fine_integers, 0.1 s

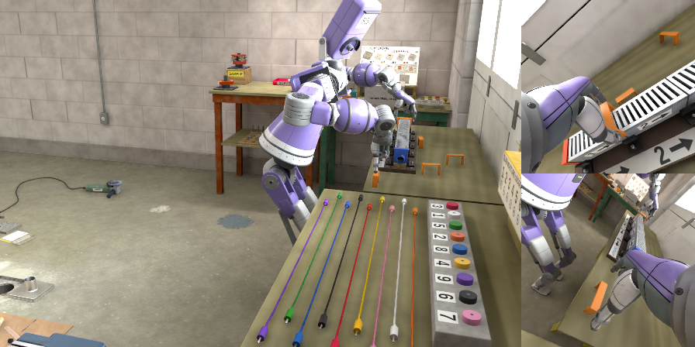R 294 -283 963, 0 0 -100, 0 100 0, 71, tips 15 -12 123, 15 106 124, 6 43 74, -10 40 66. L 368 364 1010, -1 0 -100, -100 -1 1, 41, tips 15 -8 124, 15 -83 125, 6 -45 63, -10 -43 56. Base. Camera 400 -2085 1499, -28 91 -31, 96 29 0
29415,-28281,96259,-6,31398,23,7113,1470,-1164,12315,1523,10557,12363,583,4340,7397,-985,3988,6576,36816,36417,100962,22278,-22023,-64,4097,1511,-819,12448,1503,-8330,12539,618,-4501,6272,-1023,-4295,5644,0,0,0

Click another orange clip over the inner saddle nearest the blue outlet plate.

29415,-28281,95859,-5,31398,24,6678,1470,-664,12415,1523,10057,12463,582,4339,7385,-984,3998,6538,36816,36416,100162,22278,-22024,-65,2613,1748,-4447,11721,1827,-4721,11642,619,-4503,6264,-1018,-4218,5700,-7,9,0
